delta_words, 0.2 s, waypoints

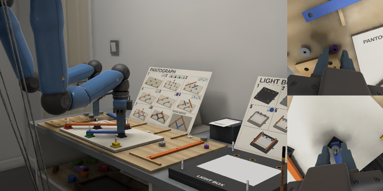R -94 359 1376, 0 100 0, -7 0 -100, 28. L -239 363 1706, 0 100 0, 18 0 -98, 28. Base. Camera 1248, 0 16 99, 100 1 0

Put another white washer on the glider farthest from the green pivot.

R up 8 near 1 L right 0 B500500500
